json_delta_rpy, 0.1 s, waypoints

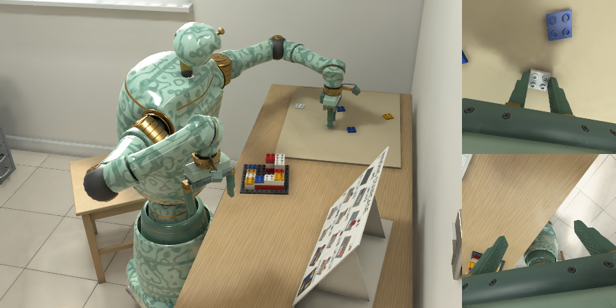R 404 -410 234, 0 0 -100, -55 -83 -1, 110. L 496 413 33, 0 0 -100, 6 -100 0, 31. Base. Camera 971 -1417 1144, -37 74 -56, 91 42 -5

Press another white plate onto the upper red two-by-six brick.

{"right": {"position": {"x": 0.4, "y": 0.3, "z": -0.2}, "rotation": {"roll": 0.0, "pitch": 0.0, "yaw": 0.9}}, "left": {"position": {"x": -2.3, "y": -16.1, "z": 33.5}, "rotation": {"roll": -0.2, "pitch": -0.1, "yaw": 0.4}, "grip": 0.18}, "base": {"forward": 0.2, "left": 0.2, "turn_left": 0.0}}
